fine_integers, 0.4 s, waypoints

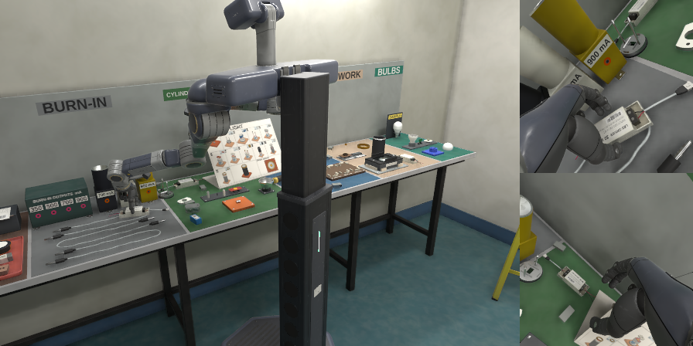R 584 -151 243, 0 0 -100, 98 -17 0, 57, tips 15 11 124, 24 83 125, 6 82 125, -10 40 66, -22 39 60. L 619 201 36, -1 -1 -100, -78 63 0, 54, tips 15 -12 124, 24 -81 125, 6 -82 125, -10 -40 66, -21 -39 60. Base. Camera -749 950 733, 61 -71 -36, -76 -65 -3
58382,-15113,24261,-24025,-20179,-5,5677,1495,1084,12435,2377,8279,12530,590,8242,12540,-1009,4032,6624,-2159,3906,5955,61946,20116,3634,13548,-28246,58,5379,1508,-1242,12438,2372,-8088,12530,579,-8153,12542,-1002,-4002,6613,-2146,-3867,5953,0,0,0

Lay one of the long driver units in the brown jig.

58345,-15117,24284,-24022,-20176,0,5688,1506,1061,12434,2374,8318,12530,593,8175,12538,-1017,4068,6627,-2120,3902,6034,61951,20093,2779,13568,-28264,63,3971,1514,-1946,12439,2371,-7268,12531,636,-7351,12542,-1008,-4019,6687,-2124,-3857,5946,1,2,1
